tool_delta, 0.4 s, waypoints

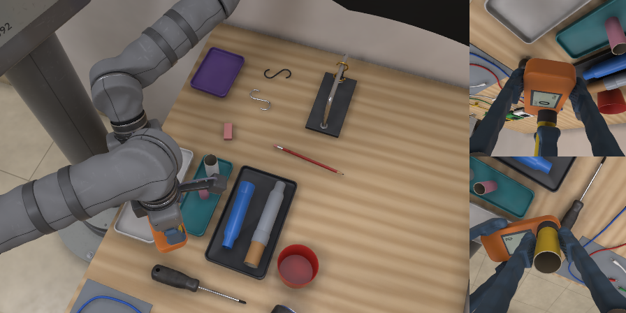R -144 836 296, -1 100 0, 30 0 -95, 29. L -184 883 368, 17 87 -47, 94 0 34, 61. Camera 1014, -3 89 46, 100 4 0

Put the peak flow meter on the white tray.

R500500501500500515494 L499500500500500500491
